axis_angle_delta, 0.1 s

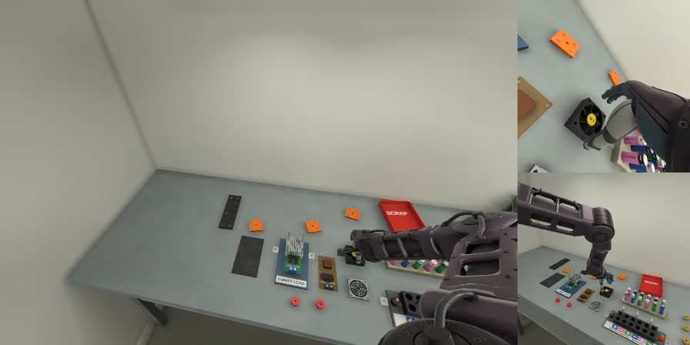R 353 -509 52, -11 -16 -98, 83 -56 0, 74, tips 12 -4 104, 20 83 105, 5 83 105, -8 34 55, -18 33 50. Base. Camera 127 -38 758, 69 -30 -66, -41 -91 0

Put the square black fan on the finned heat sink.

position: 0.0 0.0 -0.4; gripper: 7.4; thumb: 0.0 -0.1 0.0; index: 0.0 0.0 0.0; middle: 0.0 0.1 0.0; ring: 0.0 0.0 0.0; little: 0.1 -0.1 0.0
base: 0.0 0.0 0.0
